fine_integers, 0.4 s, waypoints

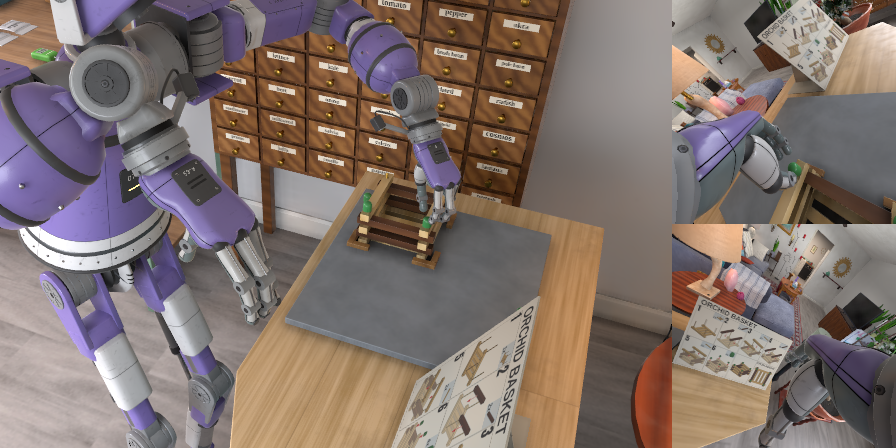R 491 -219 435, 0 0 -100, 100 0 0, 96, tips 15 -12 123, 21 106 124, 4 106 125, -13 107 122. L 433 373 131, 2 -1 -100, -91 41 -2, 25, tips 15 -27 124, 24 -67 125, 6 -67 125, -11 -42 59. Base. Camera 882 -581 927, -45 64 -63, 81 59 3
49081,-21903,43470,22202,22224,50,9600,1493,-1205,12306,2112,10565,12424,394,10633,12532,-1255,10668,12163,43327,37252,13117,-17004,26342,-292,2520,1490,-2693,12432,2400,-6685,12501,626,-6742,12462,-1058,-4190,5853,0,0,0

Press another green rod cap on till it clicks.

49130,-21906,43394,22208,22229,37,9600,1492,-1200,12307,2112,10562,12425,393,10631,12533,-1256,10666,12164,58064,34940,10052,-22463,21956,-89,2860,1499,-2584,12429,2351,-6867,12508,625,-6936,12467,-987,-4050,6558,-4,6,-1
